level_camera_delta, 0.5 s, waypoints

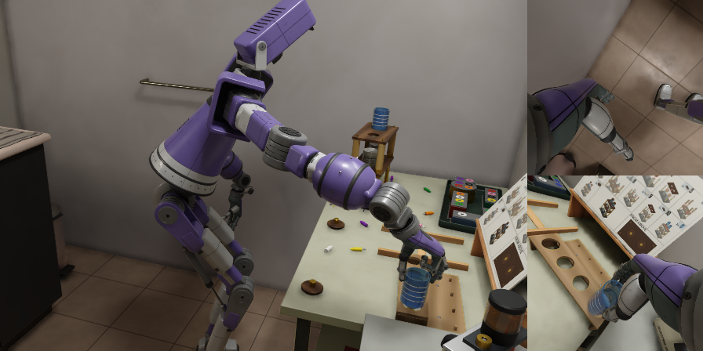R 393 617 969, 0 100 0, 100 0 9, 52, tips 15 10 125, 24 77 125, 7 78 126, -10 42 56. L -120 1027 1970, -51 59 -62, -28 -80 -53, 96, tips 15 12 123, 21 -106 124, 4 -106 125, -13 -107 122. Base. Camera 1512, 2 37 93, 100 -5 0

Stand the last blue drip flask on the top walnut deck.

R501414535501497500485t501523497i499488498m500489497r500500500 L500500500 B500500500
